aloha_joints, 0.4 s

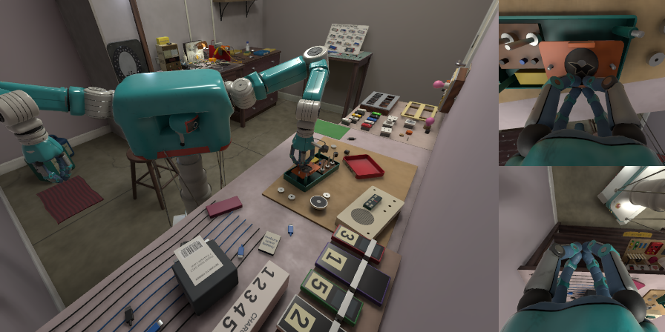R joints 106 90 -83 124 113 -88 -33, 369 -318 177, 0 0 -100, 3 100 0, 5, tips 0 -9 124, 9 0 124, 0 9 123, -9 0 123. L joints 65 113 -70 130 -79 71 16, 311 452 65, 0 -1 -100, 96 -28 1, 7, tips 0 11 122, 11 0 122, 0 -10 122, -9 0 122. Torso joints 337. Base. Camera 984 138 598, -79 13 -60, 18 98 -2
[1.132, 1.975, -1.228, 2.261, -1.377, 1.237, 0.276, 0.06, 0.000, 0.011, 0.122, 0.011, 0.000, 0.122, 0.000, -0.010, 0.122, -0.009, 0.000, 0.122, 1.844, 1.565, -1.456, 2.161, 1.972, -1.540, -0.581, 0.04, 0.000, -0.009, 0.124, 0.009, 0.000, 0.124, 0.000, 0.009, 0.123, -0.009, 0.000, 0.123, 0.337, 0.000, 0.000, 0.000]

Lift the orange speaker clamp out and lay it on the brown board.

[1.150, 1.987, -1.206, 2.255, -1.347, 1.270, 0.265, 0.00, 0.000, 0.004, 0.119, 0.002, 0.000, 0.118, 0.000, -0.002, 0.117, -0.001, 0.000, 0.117, 1.844, 1.566, -1.456, 2.161, 1.972, -1.540, -0.581, 0.03, 0.000, -0.009, 0.123, 0.010, 0.000, 0.123, 0.000, 0.009, 0.123, -0.009, 0.000, 0.123, 0.337, 0.000, 0.000, 0.000]
